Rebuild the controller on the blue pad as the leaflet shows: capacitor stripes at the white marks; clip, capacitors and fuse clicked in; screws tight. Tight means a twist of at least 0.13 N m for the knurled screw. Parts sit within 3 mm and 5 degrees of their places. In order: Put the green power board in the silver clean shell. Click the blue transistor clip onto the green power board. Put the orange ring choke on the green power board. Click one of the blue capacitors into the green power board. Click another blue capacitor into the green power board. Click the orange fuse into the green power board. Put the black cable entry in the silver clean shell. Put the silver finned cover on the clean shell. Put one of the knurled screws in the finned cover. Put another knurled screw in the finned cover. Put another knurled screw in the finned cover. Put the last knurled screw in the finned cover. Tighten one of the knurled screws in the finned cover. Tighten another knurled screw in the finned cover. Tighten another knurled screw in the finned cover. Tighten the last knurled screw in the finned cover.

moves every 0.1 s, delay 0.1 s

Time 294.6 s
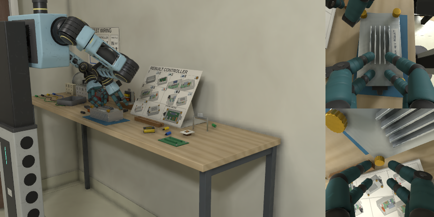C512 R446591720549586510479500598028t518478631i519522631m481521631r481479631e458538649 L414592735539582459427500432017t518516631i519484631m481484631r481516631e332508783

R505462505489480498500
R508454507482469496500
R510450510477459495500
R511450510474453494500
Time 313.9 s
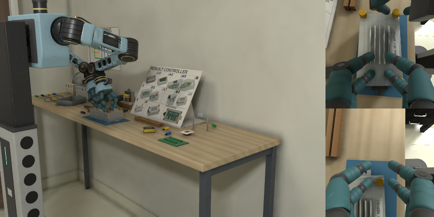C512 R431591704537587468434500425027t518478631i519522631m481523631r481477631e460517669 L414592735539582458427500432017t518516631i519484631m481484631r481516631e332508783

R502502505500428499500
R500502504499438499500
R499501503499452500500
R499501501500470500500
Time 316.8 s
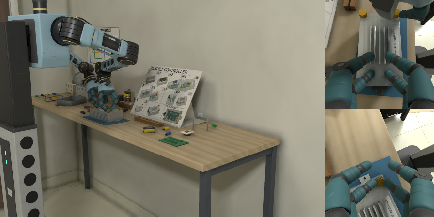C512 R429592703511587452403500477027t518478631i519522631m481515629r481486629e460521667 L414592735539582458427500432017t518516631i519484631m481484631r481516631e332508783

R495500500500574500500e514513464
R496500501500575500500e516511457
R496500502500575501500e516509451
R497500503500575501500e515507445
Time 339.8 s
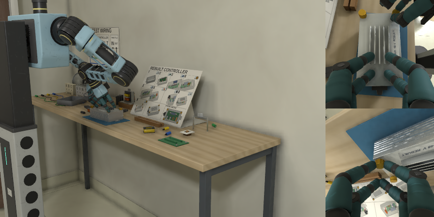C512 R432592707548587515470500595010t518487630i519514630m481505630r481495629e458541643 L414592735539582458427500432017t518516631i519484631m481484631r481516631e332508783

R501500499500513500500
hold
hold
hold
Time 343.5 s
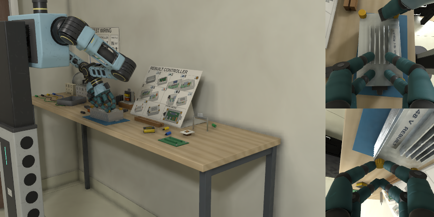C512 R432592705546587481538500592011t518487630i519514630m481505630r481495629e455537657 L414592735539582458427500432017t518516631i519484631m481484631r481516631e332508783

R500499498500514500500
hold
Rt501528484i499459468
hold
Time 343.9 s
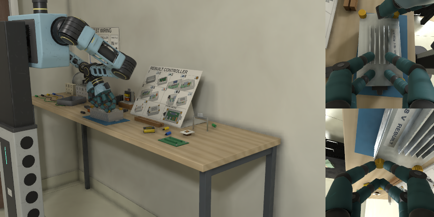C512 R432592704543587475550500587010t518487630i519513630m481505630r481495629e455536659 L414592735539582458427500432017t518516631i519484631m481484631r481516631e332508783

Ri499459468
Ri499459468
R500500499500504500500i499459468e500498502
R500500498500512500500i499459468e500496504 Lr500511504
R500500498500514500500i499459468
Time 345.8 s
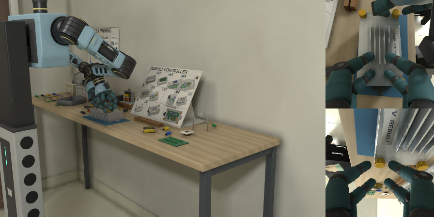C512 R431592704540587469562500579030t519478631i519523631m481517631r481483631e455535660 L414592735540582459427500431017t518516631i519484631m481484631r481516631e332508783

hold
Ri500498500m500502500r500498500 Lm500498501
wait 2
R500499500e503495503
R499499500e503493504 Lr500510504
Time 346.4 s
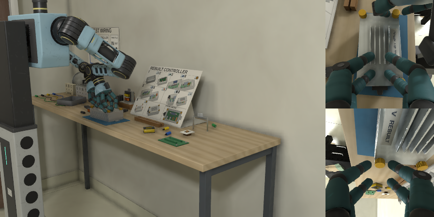C512 R431592704540587469562500579027t519479631i519522631m481521631r481479631e455535660 L414592735539582459427500431017t518516631i519484631m481484631r481516631e332508783

Re503494504
hold
hold
hold
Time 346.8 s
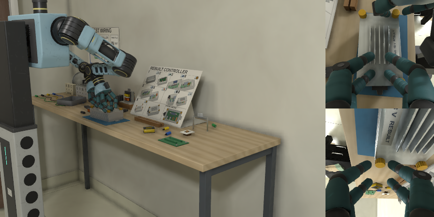C512 R431592704540587469562500579027t519479631i519522631m481522631r481479631e456533661 L414592735539582459427500432017t518516631i519484631m481484631r481516631e332508783

Rt500504500i500495500m500495500r500505500
hold
Rt500504500i500495500
Rt500504500i500495500m500495500r500505500
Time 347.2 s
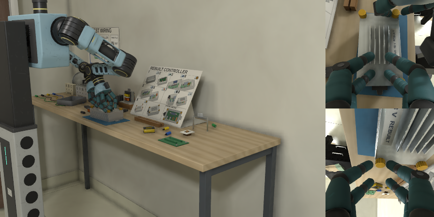C512 R431592704540587469562500579020t519482631i519518631m481518631r481482631e456533661 L414592735539582459427500432017t518516631i519484631m481484631r481516631e332508783

Rt500504500i500495500m500496500r500504500
Rt500504500i500500499m500495500r500504500 Lr500510503
Rt499500500i500500499m500495500r500505500
Rt500499500m500495500
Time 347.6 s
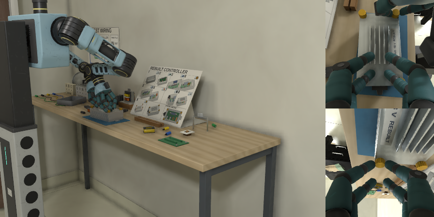C512 R431592704540587469562500579015t519485631i519516632m481514631r481486631e456533661 L414592735539582458427500432017t518516631i519484631m481484631r481516631e332508783

Rm500495500r500505500
Rm500495500r500505500
Rm500495500
Ri500500501m500496500r500505500
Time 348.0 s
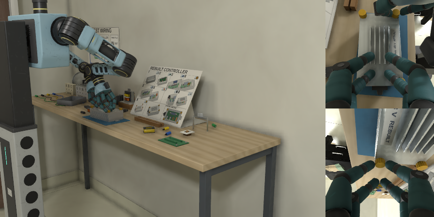C512 R431592704540587469562500579017t519484631i519517631m481508631r481492631e456533661 L414592735540582459427500431017t518516631i519484631m481484631r481516631e332508783

Rt500511496i500483494m500485492r500515492
Rt500522489i500467482m500470479r500530479 Lm500498500
Rt500530482i500457468m500460465r500540465
hold
R500500500500503501500e502495503
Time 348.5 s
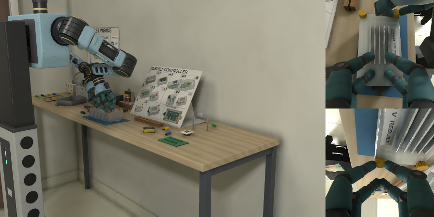C512 R431592704540587469562500579011t519487630i519515631m481505630r481495630e456533661 L414592735539582459427500431017t518516631i519484631m481484631r481516631e332508783

R499500500500510501500e503491506
R499500499500518500500e503487509
R499500499500521500500e503487509
R499500499500520500500t500523488i500464477m500467474r500533475e503488507
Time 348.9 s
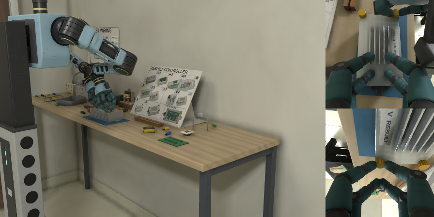C512 R431592704536587466569500573011t519488630i519514630m481505630r481495630e457531663 L414592735539582458427500432017t518516631i519484631m481484631r481516631e332508783

R499500499500514500500i500465478m500468475r500532475 Lm500499501
Rt500524486i500463475m500466472r500534472
Rt500527484i500460471m500463468r500537468
Rt501528483i500459469m500462466r500538466 Lr500510504
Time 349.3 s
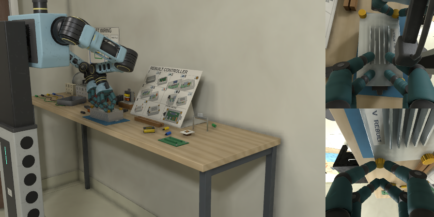C512 R430592703530587460580500560011t518487630i519514630m481505630r481495630e457528665 L414592735539582458427500432017t518516631i519484631m481484631r481516631e332508783

hold
Ri500459470 Lm500498501
R500500500500505501500e501497501
R499500499500512501500e502494503
R499500499500515500500
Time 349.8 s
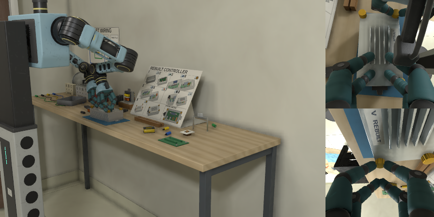C512 R430592703529587460581500558010t518487630i519514630m481504630r481495630e457528665 L414592735539582458427500432017t518516631i519484631m481484631r481516631e332508783

hold
R499500499500506500500
hold
hold
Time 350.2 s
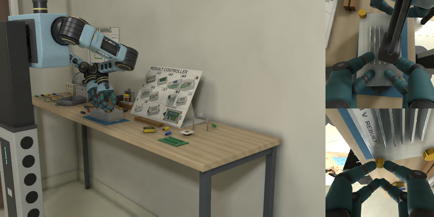C512 R430592703524587456588500548010t518487630i519514630m481504630r481495630e458527665 L414592735539582458427500432017t518516631i519484631m481484631r481516631e332508783

R500500500
R500500500500502500500e501497502
R499500499500508500500e502494503
R499500499500514500500e503492503
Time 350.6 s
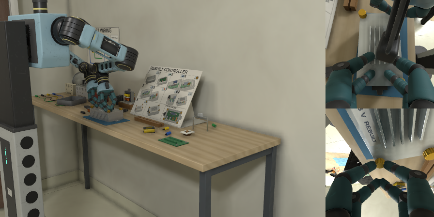C512 R430592703523587456589500546010t518487630i519514630m481504630r481495630e458526665 L414592735539582458427500432017t518516631i519484631m481484631r481516631e332508783

R499500499500513500500
hold
R500500500500504501500 Lm500498502
hold
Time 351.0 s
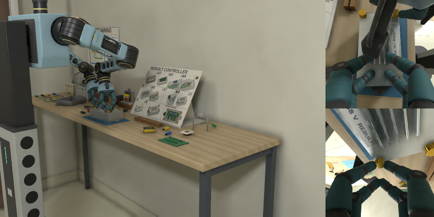C512 R430592703518587454593500536011t518487630i519514630m481504630r481495630e459524666 L414592735539582458427500432017t518516631i519484631m481484631r481516631e332508783

hold
Lm500498501
R499500500500505500500e500498501
R499500499500512500500e502494502
R499500499499515500500i499459470 Lm500497501
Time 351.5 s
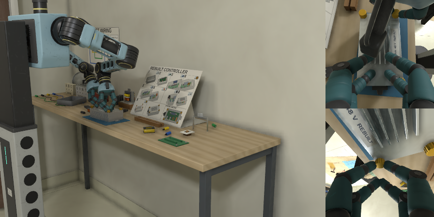C512 R430592703517587453594500534011t518487630i519514630m481504630r481495630e459524666 L414592735540582459427501431017t518516631i519484631m481485632r481516631e332508783

Ri499459470
R499500500500506500500i499459470
R499500500500503500500i499459470
R500500499i499459470
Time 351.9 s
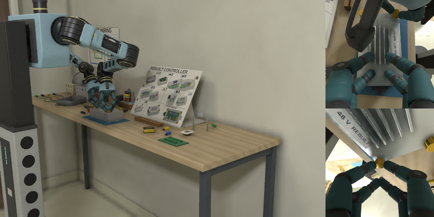C512 R429592703511587451597500522011t518487630i519514630m481504630r481495630e459523666 L414592735540582459427501432017t518516631i519484631m481484631r481516631e332508783

Ri498459470 Lm500497500
R500500499500502500500i498459469
R499500499500508500500i498459469 Lr500509503
R499500498500514500500i498459469
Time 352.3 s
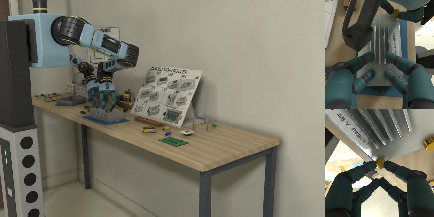C512 R429592703510587451598500520010t519488630i519514630m481504630r481495630e459523666 L414592735539582458427500432017t518516631i519484631m481484631r481516631e332508783

R499500498500513500500i498459469
Ri498459470
Ri498459470
R500500498i498459470 Lm500498501
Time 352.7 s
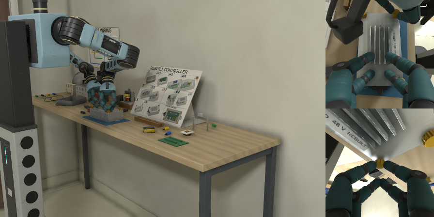C512 R429592703504587451600500509010t519487630i519514630m481504630r481495630e460524664 L414592735539582458427500432017t518516631i519484631m481484631r481516631e332508783

Ri498459470
Ri498459470
Rt500514493i499476488m500478486r500522486
Rt499500500i500501500m500499500r500499500
Rt500498500i500502500m500502500r500498500
Rt500496500i500504500m500504500r500496500
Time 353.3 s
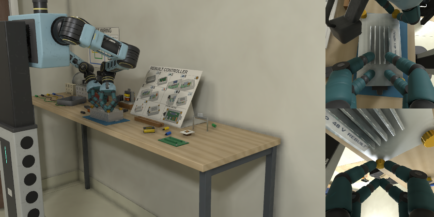C512 R428592703503587451600500507013t519487630i519516630m481506631r481493630e460524664 L414592735539582458427500431017t518516631i519484631m481484631r481516631e332508783

Rt500492501i500507500m500513500r500488500
Rt500490501i500508500m500513500r500487500
Rt500494501i500505500m500511500
Rt500499500i500500501m500506500 Lm500499501
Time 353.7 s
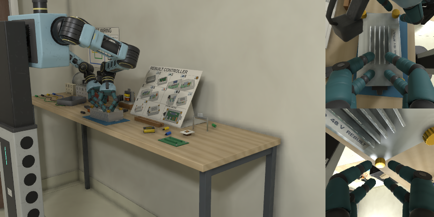C512 R429592702503587450600500507026t519480630i519522631m481515631r481485631e460524664 L414592735539582459427500431017t518516631i519484631m481483631r481516631e332508783

Rt500501500i500498500m500503500
hold
Ri500499500m500501500r500499500
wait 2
R500497500t500504500i500495500m500496500r500504500 L498507499t500505500i500495500m500492501r500516503
R500494500e503494501 L498503499m500491501r500517502
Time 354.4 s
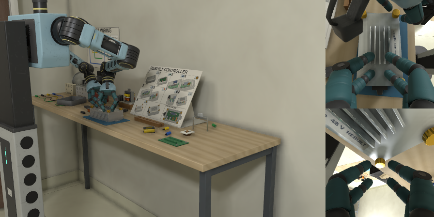C512 R429592703503587450600500507028t519478630i519522631m481521631r481479631e460524664 L414592735540582459427500431017t518516631i519484631m481484631r481516631e332508783

R500487501502499502500i500495500m500496500 L498496499498498502500m500490501r500518502
R500483502506497505500t499500500i500499500m500499500r500501500 L498489499496493505500m500491501r500518502
R501482505514492511500t500507498i500488496m500489496r500511496 L499485500493484511500m500492501r500515502
R502485509522487516500t500502500i500499500m500499500r500501500 L499486500489475517500
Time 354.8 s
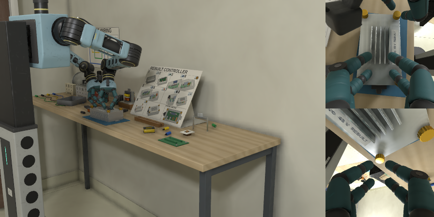C512 R429588704501589454600503509019t519482630i519517631m481517631r481483631e462522663 L414590735538582458430496428026t518521631i519479631m481476632r481529633e331507783

R503491512531482520500t500507498i500488495m500488496r500511496 L500490500486466523500m500502500r500494499e510491500
R504496515538479523500t500497502i500503502m500503502r500496502 L501495501484460527500m500504499r500489498e512491500
R505500517542477522500t500505498i500492497m500492497r500508497 L501498502484457530500r500488498
R505501517545476520500t500497502i500507503m500506503r500494503 L501499502484455531500
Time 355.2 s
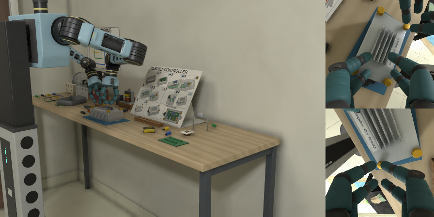C512 R429585709486598486593518533008t519486630i519510629m481511629r481488629e469520650 L414587736532585458467469411026t518521631i519479631m481476632r481527632e333504783

R504501517545477517500t500498501i500506502m500505502 L500499503486454531500m500502500
R504501515544479514500 L499499502487454531500
R503501512536484509500r500497501 L499499503488453531500m500501500
R503501509527489506500 L500499502489453531500e519492497
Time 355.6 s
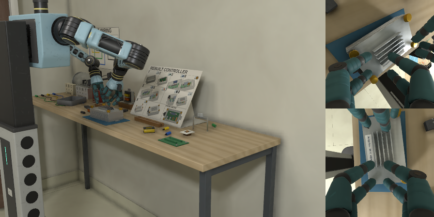C512 R430585715466590528577510563015t519484631i519515631m481515631r481485631e471522630 L414587737523588459529453417026t518521631i519479631m481478631r481522631e337502783

R502502505516494503500m500501500 L500500503491453531500
L500500503492453531500
L500499503494452531500
L500499503495452531500
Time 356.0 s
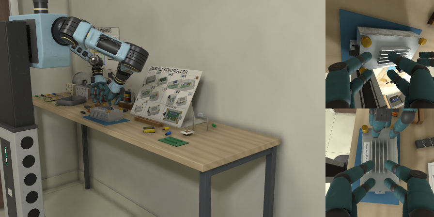C512 R431585718460582541572500570016t519484631i519516631m481516631r481484631e470523623 L414587738513590458581467453026t518521631i519479631m481478631r481522631e343499782

L500499502496452530500
L500499503498452530500e520490494
L500499503499452530500
L500499503500452531500
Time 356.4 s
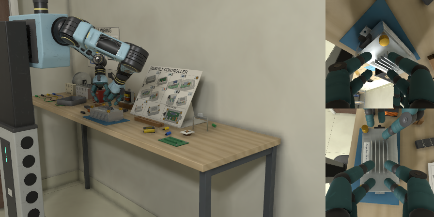C512 R431585718460582541572500570016t519484631i519516631m481516631r481484631e470523622 L414587739505591459600494499027t518521631i519479631m481478631r481522631e348497781

L500499503501452531500
L500499503503452531500
L500499503504452530500
L499499503505451530500e516497492
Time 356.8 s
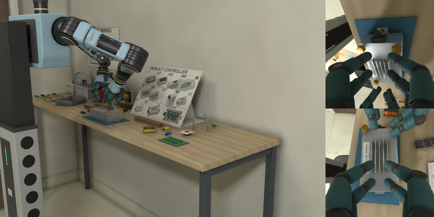C512 R431586718460582541572500570016t519484631i519516631m481516631r481484631e470523622 L414586740493591460576531557027t518521631i519479631m481478631r481522631e355494778

L499499502507451530500e514503493
L499499502508452530500
L500499503509452530500e515505492
L500500503510453530500e513506492
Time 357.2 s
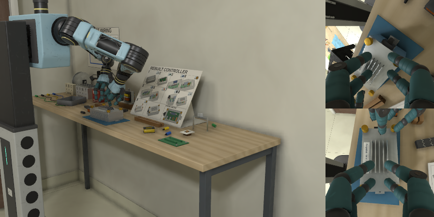C512 R431586718460582541572500570016t519484631i519516631m481516631r481484631e470523622 L414586742484591461520542588027t518521631i519479631m481478631r481522631e360493775

L500500503512453529500
Re500501500 L499500503513453529500e511510493
L499499502514455528500
L499499502513458526500
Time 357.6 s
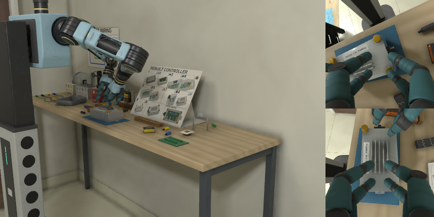C512 R431586718460582541572500570016t519484631i519516631m481516631r481484631e470523622 L414586743475589462458526587027t518521631i519479631m481478631r481522631e364494773

L499499501511466521500
L500500501509476515500
L500500501505486509500
L499500500
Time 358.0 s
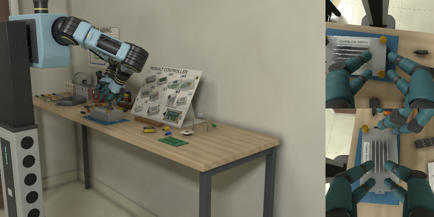C512 R431586718460582541572500570016t519484631i519516631m481516631r481484631e470523622 L414586743468587462426502567027t518521631i519479631m481478631r481522631e368495770

hold
hold
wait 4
R497499499 L498500501
hold
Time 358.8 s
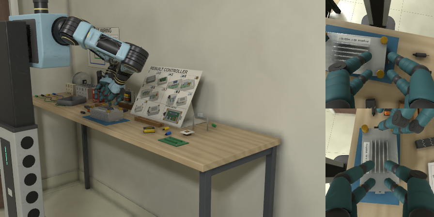C512 R431586718460582541572500570016t519484631i519516631m481516631r481484631e470523622 L414586743468586462423500564027t518521631i519479631m481478631r481522631e368495770

hold
L498499500
hold
hold
hold
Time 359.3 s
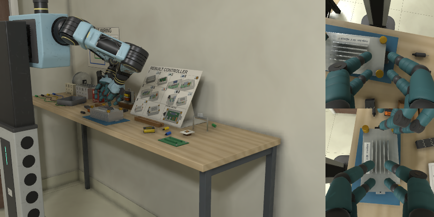C512 R431585717460582541572500570016t519484631i519516631m481516631r481484631e470523622 L414586744468586462423500564027t518521631i519479631m481478631r481522631e368495770

R499502500
R499504500
R499509500
R500512500
R500514500e499503504
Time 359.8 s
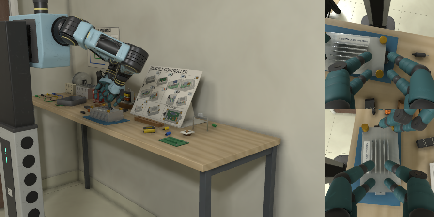C512 R431587718460582541572500570016t519484631i519516631m481516631r481484631e470524622 L414586744468586462423500564027t518521631i519479631m481478631r481522631e368495770

R499514500e499503504
R499513500
R499511500
R499508500
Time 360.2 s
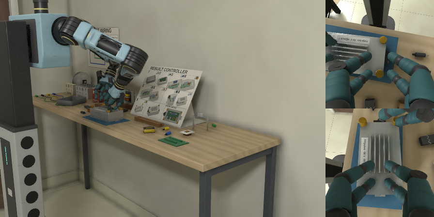C512 R431592718460582541572500570016t519484631i519516631m481516631r481484631e469525623 L414586744468586462423500564027t518521631i519479631m481478631r481522631e368495770

R499508499500499500500
hold
hold
hold
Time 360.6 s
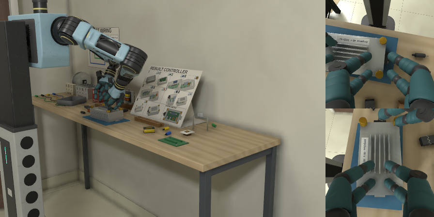C512 R431592718460582541571500570016t519484631i519516631m481516630r481484630e469525624 L413586744468586462423500564027t518521631i519479631m481478631r481522631e368495770

Rm500501501
R500508499500500500500r500500501
hold
Rm500501502r500500502 L501501500
L502504501
L502507502
L502510502e500511499
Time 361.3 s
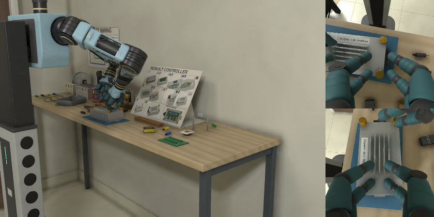C512 R431592718460582541571500570016t519484631i519516631m481515631r481484631e469525624 L414587744468586462423500564027t518521631i519479631m481478631r481522631e368496769

Rm500502501 L501511502e499514500
L501511501e499515500
L501508501e499511500
hold
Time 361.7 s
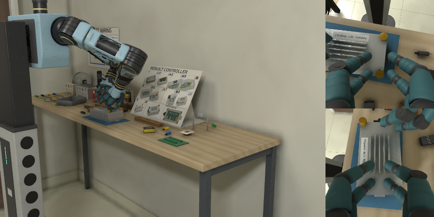C512 R431592718460582541571500570016t519484631i519516631m481515631r481484631e469525624 L414590744467586461423500564027t518521631i519479631m481478631r481522631e369500769

Rm500503501
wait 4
L501500500
hold
Rr500499501
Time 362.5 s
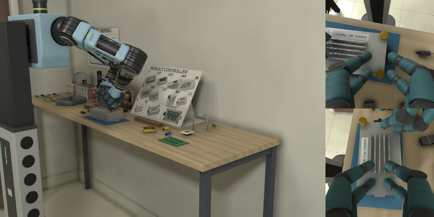C512 R431592718460582541571500570016t519484631i519516631m481516631r481484631e469525624 L414591744468587462423500564027t518521631i519479631m481478631r481522631e368501769

hold
L500500501
Rm500503502
hold
Rm500504502 Lm500511499r500488499
Lm500517494r500483494
Lm500517494r500483494
Lm500517493r500483493
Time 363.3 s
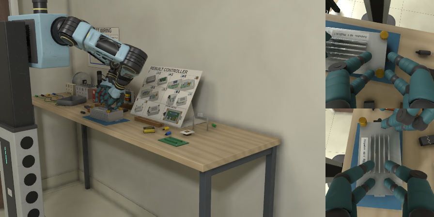C512 R431592718460582541571500570016t519484631i519516631m481515631r481484631e469525624 L414591744468586462423500564027t518521631i519479631m481485630r481516631e368502769

Lm500517493r500483493
Rm500505502
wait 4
Rm500506502 L500500501500511500500
L499500501500524500500
L498500502500543500500
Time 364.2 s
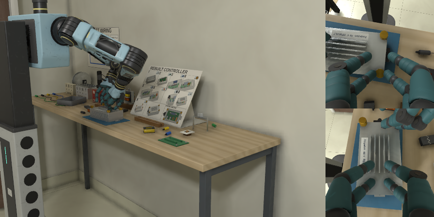C512 R431592718460582541571500570016t519484631i519516631m481515631r481484631e469525624 L414591745467586462425500566027t518521631i519479631m481486630r481515630e369502769

L498500504501557500500
L499500505501567500500e524502476
L500500505501571500500e518497480
Rm500506502 L501500506500572500500
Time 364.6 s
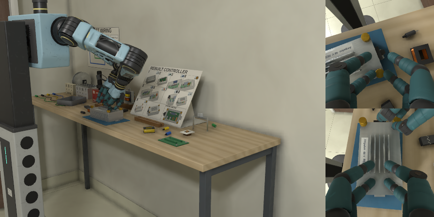C512 R431592718460582541571500570016t519484631i519516631m481515631r481484631e469525624 L413591746452587487473500596027t518521631i519479631m481486630r481514630e376502762

Rr500499502 L502500506500572501500
L502500506500573501500e506487495
Rm500506502 L504500505501573500500e499484502
L504500504500572500500e496483506
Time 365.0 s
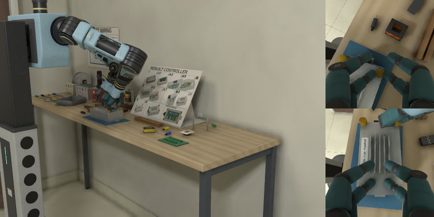C512 R431592718460582541571500570016t519484631i519516631m481516631r481484631e469525624 L414591748455587522544500590027t518521631i519479631m481486630r481514630e380499758

L505500504500572500500e490485512
L505500502500572500500e483491519
L506500501500572500500e473498528
Rr500497501 L506500500500572500500e467497531
